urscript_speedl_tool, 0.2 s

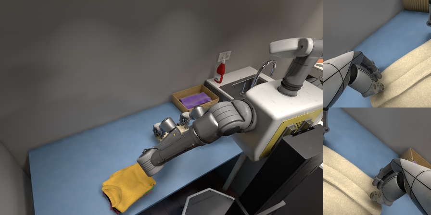R 229 1053 1012, 3 100 -4, -53 5 85, 15, tips 16 35 134, 25 67 135, 6 66 135, -11 65 131. L 50 1053 903, 3 100 -5, 53 -6 -84, 11, tips 16 -38 134, 24 -66 135, 7 -65 136, -11 -64 131. Base. Camera 1081, 4 66 75, 100 -5 0

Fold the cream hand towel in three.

speedl(in_tool([0.002, -0.014, 0.001, 0.00, 0.00, 0.00]), a=5) # right
rq_move(186) # right
set_thumb([-0.004, -0.021, 0.001]) # right
set_index([0.001, 0.018, 0.005]) # right
set_middle([0.005, 0.021, 0.002]) # right
set_ring([0.000, 0.016, 0.000]) # right
speedl(in_tool([-0.002, 0.014, 0.005, 0.05, 0.00, 0.00]), a=5) # left
rq_move(210) # left
set_thumb([-0.003, 0.016, -0.001]) # left
set_index([0.003, 0.000, 0.005]) # left
set_middle([-0.002, -0.016, -0.001]) # left
set_ring([0.000, -0.013, 0.000]) # left
set_base([0.000, 0.000, 0.00])
